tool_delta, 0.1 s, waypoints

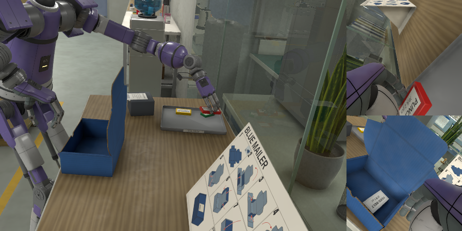R -348 442 841, 0 100 0, 97 -1 22, 35, tips 15 22 124, 21 72 126, 4 71 125, -13 72 122. L 211 556 1290, 44 90 3, -20 6 98, 42, tips 14 -17 124, 22 -75 126, 4 -72 125, -12 -68 121. Base. Camera 636, 3 42 91, 100 -8 0

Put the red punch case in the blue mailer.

R500500500500500499501t500500500i500500500m500499500r500500500 L503494416486495517485t500488498i499510498m500504499r500499500 B500500500
